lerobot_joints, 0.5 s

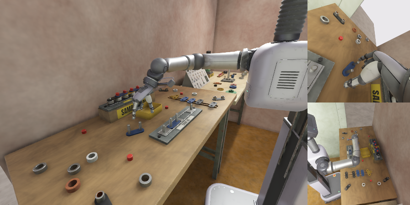R joints 88 13 93 88 -105 -58 23, 497 167 86, -1 0 -100, 56 83 0, 50, tips 12 -4 105, 13 82 105, 5 37 62, -8 34 55. Torso joints 703. Base. Camera 233 609 340, 40 -84 -38, -91 -41 -6
{"j1.pos": 88.0, "j2.pos": 12.9, "j3.pos": 93.3, "j4.pos": 87.8, "j5.pos": -105.2, "j6.pos": -58.3, "j7.pos": 22.6, "grip.pos": 63, "thumb_x.pos": 12.4, "thumb_y.pos": -3.7, "thumb_z.pos": 104.7, "index_x.pos": 12.8, "index_y.pos": 82.0, "index_z.pos": 105.5, "middle_x.pos": 5.3, "middle_y.pos": 36.7, "middle_z.pos": 62.1, "ring_x.pos": -8.5, "ring_y.pos": 33.9, "ring_z.pos": 54.9, "t1.pos": 703.0, "forward.pos": 0.0, "left.pos": 0.0, "turn_left.pos": 0.0}

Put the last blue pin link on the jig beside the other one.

{"j1.pos": 86.6, "j2.pos": 5.3, "j3.pos": 92.1, "j4.pos": 75.6, "j5.pos": -108.7, "j6.pos": -56.6, "j7.pos": 25.1, "grip.pos": 62, "thumb_x.pos": 13.0, "thumb_y.pos": -2.9, "thumb_z.pos": 104.6, "index_x.pos": 12.9, "index_y.pos": 82.1, "index_z.pos": 105.4, "middle_x.pos": 5.3, "middle_y.pos": 36.4, "middle_z.pos": 62.5, "ring_x.pos": -8.5, "ring_y.pos": 33.7, "ring_z.pos": 55.3, "t1.pos": 706.0, "forward.pos": 0.0, "left.pos": 0.3, "turn_left.pos": 0.0}
